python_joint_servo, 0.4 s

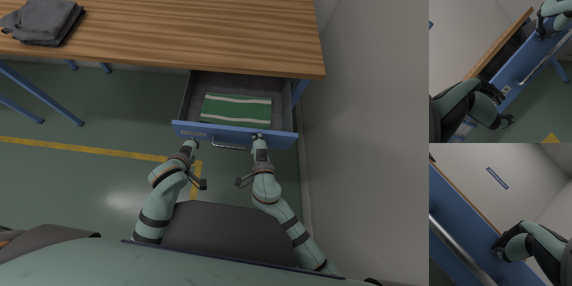R joints -3 12 -37 107 -71 -37 92, 437 -79 745, 74 8 -66, 66 7 75, 0, tips 12 37 104, 19 42 105, 4 40 103. L joints -16 -4 -26 133 -3 -72 32, 354 121 750, 21 -1 -98, -98 3 -21, 31, tips 12 -17 104, 17 -61 105, 3 -61 105. Torso joints 203. Base. Head 8 55. Camera 147 10 1302, 42 8 -91, 14 -99 -2
right.servo_j([-0.056, 0.202, -0.638, 1.875, -1.231, -0.637, 1.606])
right.gripper.move(0.000)
right.move_thumb(0.012, 0.037, 0.104)
right.move_index(0.019, 0.042, 0.105)
right.move_middle(0.004, 0.040, 0.103)
left.servo_j([-0.284, -0.063, -0.448, 2.314, -0.045, -1.263, 0.565])
left.gripper.move(0.031)
left.move_thumb(0.012, -0.017, 0.104)
left.move_index(0.017, -0.061, 0.105)
left.move_middle(0.003, -0.061, 0.105)
torso.move(0.203)
base.move(0.000, 0.000, 0.000)
head.move(0.140, 0.962)

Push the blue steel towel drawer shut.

right.servo_j([0.032, 0.228, -0.649, 1.830, -1.147, -0.684, 1.613])
right.move_thumb(0.013, 0.039, 0.103)
right.move_index(0.017, 0.040, 0.105)
right.move_middle(0.004, 0.042, 0.105)
left.servo_j([-0.283, -0.062, -0.447, 2.313, -0.043, -1.263, 0.565])
left.move_middle(0.003, -0.060, 0.105)
